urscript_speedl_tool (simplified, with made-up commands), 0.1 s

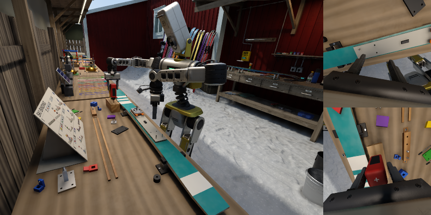R -371 326 1220, -1 100 0, -86 0 -51, 56. L -18 339 781, 0 100 0, 1 0 100, 65. Base. Camera 515, 2 36 93, 100 -6 0

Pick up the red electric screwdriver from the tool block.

right: speedl(in_tool([-0.003, 0.003, 0.001, 0.07, 0.05, -0.09]), a=5)
right: rq_move(217)
left: speedl(in_tool([0.000, 0.000, 0.000, 0.00, 0.00, 0.00]), a=5)
left: rq_move(104)
set_base([0.000, 0.000, 0.00])
